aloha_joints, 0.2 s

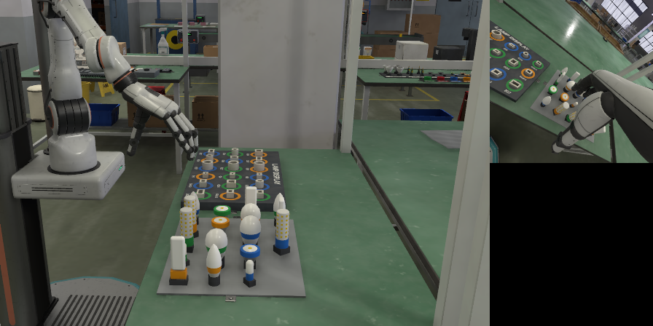R joints 55 -7 119 23 61 -92, 416 -300 240, 0 0 -100, 100 0 0, 136, tips 21 -16 175, 30 148 177, 6 149 178, -18 150 173, -40 147 146. Torso joints 459. Base. Camera 678 -1632 662, -3 95 -32, 100 3 1
[0.965, -0.121, 2.077, 0.396, 1.058, -1.604, 1.00, 0.021, -0.016, 0.175, 0.030, 0.148, 0.177, 0.006, 0.149, 0.178, -0.018, 0.150, 0.173, -0.040, 0.147, 0.146, 0.459, 0.000, 0.000, 0.000]

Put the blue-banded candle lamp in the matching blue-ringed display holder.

[0.965, -0.123, 2.069, 0.387, 1.068, -1.599, 1.00, 0.021, -0.015, 0.175, 0.030, 0.148, 0.177, 0.006, 0.149, 0.178, -0.018, 0.150, 0.173, -0.040, 0.147, 0.146, 0.444, 0.000, 0.000, 0.000]
